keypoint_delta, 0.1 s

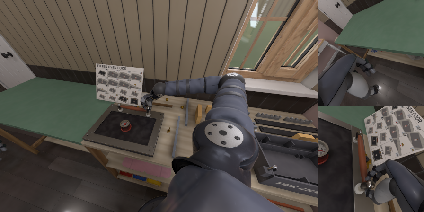R -77 499 527, 0 100 0, -70 0 72, 16, tips 13 31 124, 25 62 125, 5 61 125, -10 42 56, -22 42 51. L -664 442 191, 0 100 0, 61 0 -79, 29, tips 15 -24 125, 24 -69 125, 6 -69 126, -10 -40 66, -21 -39 60. Base. Head -51 42. Camera 595, 0 67 74, 100 0 0

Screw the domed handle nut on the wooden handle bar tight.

R497499500485500507519500494t506533485i496483493m500484492r500499501l500500500 L499500500504501496498501503t500500500m500500500r500501499l500500500
